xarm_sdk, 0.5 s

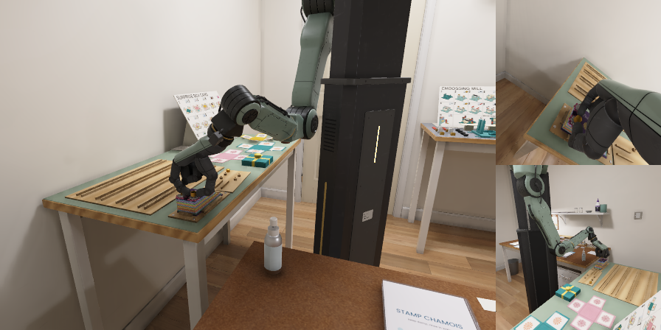R -54 519 54, 1 1 -100, 79 62 1, 8, tips 22 36 129, 24 73 130, 8 53 76, -14 51 67. Base. Camera -705 721 342, 84 -46 -30, -49 -87 -1
arm.set_servo_cartesian([-53.8, 519.1, 53.6, 179.3, -0.4, 128.0])
arm.set_gripper_position(57)
arm.move_thumb(21.7, 36.3, 128.8)
arm.move_index(24.3, 72.9, 130.0)
arm.move_middle(8.4, 53.5, 75.6)
arm.move_ring(-13.8, 51.1, 67.1)
base.move(0.0, 0.0, 0.0)

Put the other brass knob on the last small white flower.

arm.set_servo_cartesian([-49.5, 514.9, 65.2, 179.3, -0.4, 128.0])
arm.set_gripper_position(93)
arm.move_thumb(21.7, 34.0, 128.8)
arm.move_index(23.4, 78.6, 130.1)
arm.move_middle(7.4, 52.7, 88.9)
arm.move_ring(-13.8, 48.5, 78.2)
